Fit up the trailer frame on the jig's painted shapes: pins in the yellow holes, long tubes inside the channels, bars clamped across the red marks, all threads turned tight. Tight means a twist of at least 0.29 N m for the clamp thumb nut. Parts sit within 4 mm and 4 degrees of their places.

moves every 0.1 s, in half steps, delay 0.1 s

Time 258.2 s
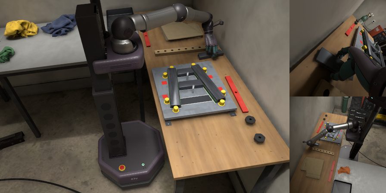C544 R605736594499600500523500403065t515507625i524587625m506587625r490540566l478539559e540646564

Ri500488500m500488500
Rt500510500i500488500m500488500
Rt500499500i500499500m500499500
Rt501516497i499493498m500493497r500500499l501500499
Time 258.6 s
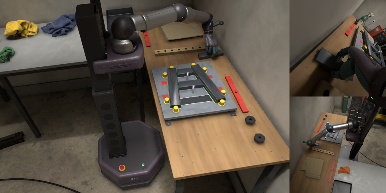C544 R605736594499600500523500403047t515515625i524577626m506577626r490540566l478539559e540646564

Rt503534491i498486497m500486495r500500497l501500497
Rt505544484i498478495m499479492
R498496496i498478495r500500497
R498490496t505544484i498475494m499476492r500500497l501500498
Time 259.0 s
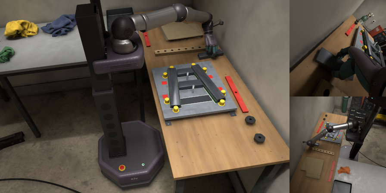C544 R605736595499600500523500403045t515517624i523577625m506577625r490540564l479539557e540646564

R498480496l501501498
R498470493r500500497l501501498
R496456489500502497500t504542484i498477494m500478492r500500497l500500498
R487444466t503539486i498479495m500480493l500500498e513418475
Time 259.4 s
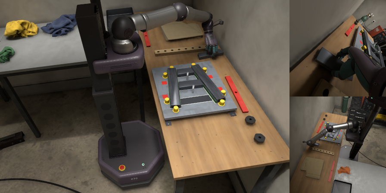C544 R605734595499600500523500403044t515517625i523576625m506576625r490540561l479540555e540644563

R476430438500502500500t502537488i498480496m500481494r500501497l500500498
R465426408t502535489i499481496m499482494
R457430389500504500500t502534490i499482496l500501499
R456438385t502533490m499482494r499501499l500501499
